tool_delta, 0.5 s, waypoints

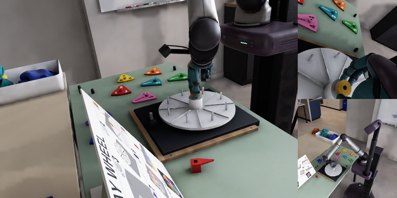R 109 350 712, -1 100 0, 5 0 100, 23, tips 17 27 124, 25 65 126, 6 64 125, -10 43 56, -22 42 51. Base. Camera 448, -6 45 89, 99 12 0

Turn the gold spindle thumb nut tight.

R500499501500500642486t502518495i497488497m500489496r500499501l500500500 B500500500
